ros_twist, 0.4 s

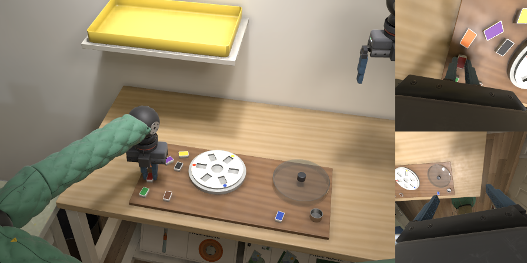R 739 -115 386, 0 0 -100, 0 -100 0, 110. L 721 489 31, 0 0 -100, -6 -100 0, 18. Camera -256 251 1096, 74 7 -67, 7 -100 -2

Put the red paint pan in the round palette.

right_twist: {linear: {x: 0.000, y: 0.000, z: 0.000}, angular: {x: 0.00, y: 0.00, z: 0.00}}
right_gripper: {position: 0.110}
left_twist: {linear: {x: 0.001, y: -0.002, z: 0.017}, angular: {x: 0.00, y: 0.00, z: -0.01}}
left_gripper: {position: 0.017}
